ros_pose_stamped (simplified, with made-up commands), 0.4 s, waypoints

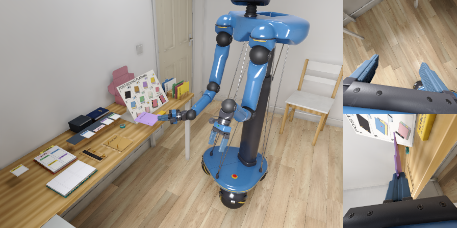R 641 -26 75, 96 -28 -8, -10 -6 -99, 3. L 444 457 142, 39 25 -89, 10 -97 -23, 94. Base. Camera 915 1322 919, -22 -83 -51, -96 28 -4
right_pose: {position: {x: 0.6411, y: -0.0255, z: 0.0748}, orientation: {x: -0.467, y: 0.569, z: -0.558, w: 0.382}}
right_gripper: {position: 0.0030}
left_pose: {position: {x: 0.4436, y: 0.4570, z: 0.1420}, orientation: {x: -0.971, y: -0.024, z: -0.202, w: 0.124}}
left_gripper: {position: 0.0940}
base: {forward: 0.0000, left: 0.0000, turn_left: 0.000}

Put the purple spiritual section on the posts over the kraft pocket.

right_pose: {position: {x: 0.6417, y: -0.0257, z: 0.0744}, orientation: {x: -0.467, y: 0.569, z: -0.559, w: 0.382}}
right_gripper: {position: 0.0000}
left_pose: {position: {x: 0.4439, y: 0.4568, z: 0.1419}, orientation: {x: -0.971, y: -0.024, z: -0.202, w: 0.124}}
base: {forward: 0.0715, left: 0.0399, turn_left: 0.000}
